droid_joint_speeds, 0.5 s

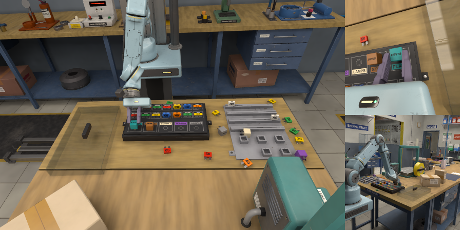R joints -15 46 -18 124 5 -47 -150, 626 0 934, 79 -2 -62, -3 -100 0, 25. Torso joints 586. Base. Camera 1229 185 1485, -75 -3 -66, 1 100 -5

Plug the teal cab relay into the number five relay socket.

[0.00, 0.05, 0.00, -0.01, 0.03, -0.04, 0.02, 0.79, -0.001, 0.000, 0.000, 0.000]
